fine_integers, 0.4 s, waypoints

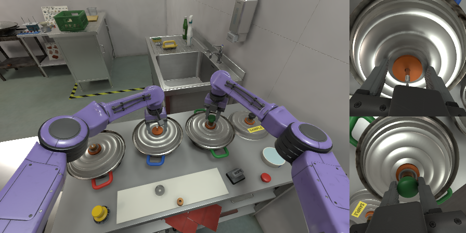R 659 -211 156, 0 0 -100, 48 88 0, 38. L 632 65 111, 0 0 -100, 16 -99 0, 72. Base. Camera 131 -3 682, 72 -3 -70, -4 -100 0
65851,-21074,15603,7701,30421,-35,3816,63157,6540,11091,-31300,-2498,0,7171,0,0,0

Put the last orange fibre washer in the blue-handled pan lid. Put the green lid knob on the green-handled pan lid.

65875,-21118,15192,21840,22599,64,2841,62158,6579,15091,-31339,-2453,34,7171,-1,0,-2
